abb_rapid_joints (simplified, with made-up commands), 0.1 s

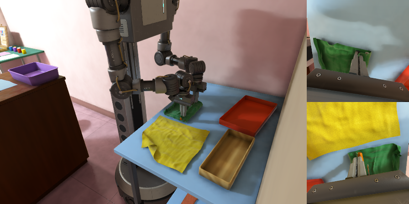R joints -4 -2 -33 98 -31 -96 -20, 303 -35 41, 1 1 -100, -100 9 -1, 2. L joints -12 0 -15 108 -29 -97 -52, 304 138 43, 0 0 -100, 100 -9 0, 2. Torso joints 919. Base. Camera 678 -843 623, -50 71 -49, 84 54 -7
T_ROB_R: MoveAbsJ [-3.7,-1.5,-33.1,98.5,-31.5,-96.3,-20.5], v10, fine, tool0;
T_ROB_R: g_MoveTo 2.1;
T_ROB_L: MoveAbsJ [-12.0,-0.4,-14.8,107.6,-28.8,-96.7,-52.3], v10, fine, tool0;
T_ROB_L: g_MoveTo 2.1;
Set_torso [919.4];
Set_base [0.0,0.0,0.0];

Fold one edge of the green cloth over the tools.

T_ROB_R: MoveAbsJ [-4.6,-0.6,-34.7,98.7,-31.2,-95.7,-19.1], v100, fine, tool0;
T_ROB_R: g_MoveTo 3.3;
T_ROB_L: MoveAbsJ [-14.0,1.3,-16.1,108.4,-28.8,-95.2,-50.6], v150, fine, tool0;
T_ROB_L: g_MoveTo 4.1;
